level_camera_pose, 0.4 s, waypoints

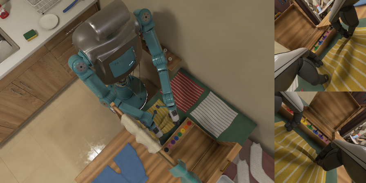R 70 1409 198, 1 100 -1, 65 -2 -76, 0, tips 11 47 121, 20 51 124, 5 57 125. L 183 1408 302, 1 100 -2, -51 2 86, 35, tips 15 -23 124, 21 -71 125, 4 -74 125. Base. Camera 2226, -5 94 35, 100 6 0
R517852300501600499565498424000t500500500i500500500m500500500 L546852326501600498449502586035t500500500i500500500m500500500 B500500500

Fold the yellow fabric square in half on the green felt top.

R518853300501600499565498424000t508525486i499481490m500488494 L546852326502600498449502586036t500502501i500499501m500502501
